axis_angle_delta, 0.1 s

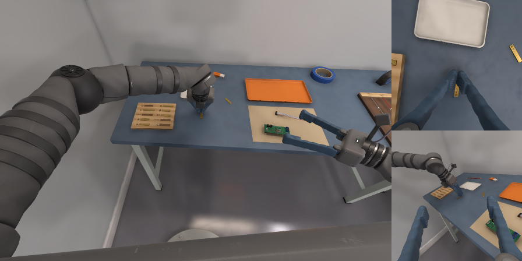R 393 -332 187, 69 70 -18, 69 -71 -14, 124. L 640 -72 20, 35 -5 -93, -15 -99 0, 0. Camera 93 -6 617, 58 -5 -81, -8 -100 0

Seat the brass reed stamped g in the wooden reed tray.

left position: -0.9 0.2 -0.8; rotation: -0.03 -0.49 0.87 0.3
